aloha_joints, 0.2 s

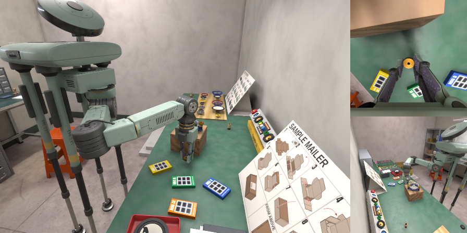R joints 50 93 -82 119 -83 95 -20, 642 68 43, 0 0 -100, 100 -2 0, 24. Torso joints 609. Base. Camera 947 -542 533, -47 79 -40, 87 50 -2
[0.879, 1.631, -1.437, 2.076, -1.453, 1.659, -0.347, 0.20, 0.609, 0.000, 0.000, 0.000]

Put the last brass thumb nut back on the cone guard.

[0.866, 1.668, -1.361, 2.060, -1.386, 1.708, -0.744, 0.16, 0.609, 0.000, 0.000, 0.000]
